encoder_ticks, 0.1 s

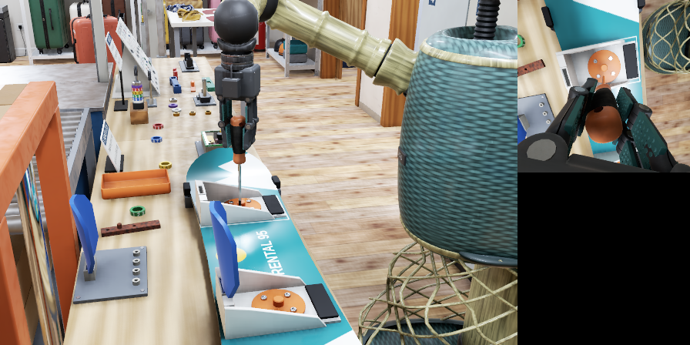R joints 114 18 89 106 114 90 16, 583 135 223, -1 0 -100, -95 30 1, 30. Torso joints 454. Base. Camera 570 1203 600, -2 -92 -39, -100 2 0
3341,2247,3058,3253,3344,3069,2225,30,454,0,0,2048

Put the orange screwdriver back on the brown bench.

3307,2244,3091,3244,3314,3101,1958,21,454,0,0,2048
